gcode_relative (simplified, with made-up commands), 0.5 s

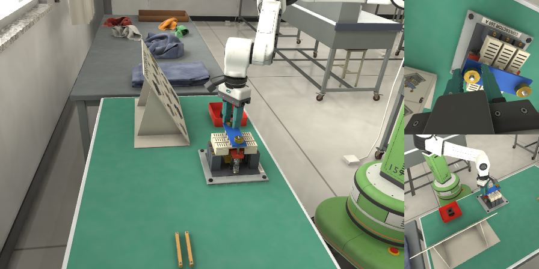R 815 -159 135, 0 0 -100, -16 99 0, 35. Base. Camera 1410 636 639, -46 -74 -49, -86 50 4

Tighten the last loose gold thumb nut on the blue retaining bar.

G91 G1 X0.2 Y0.0 Z0.6 A0.0 B0.0 C0.0 S0.0
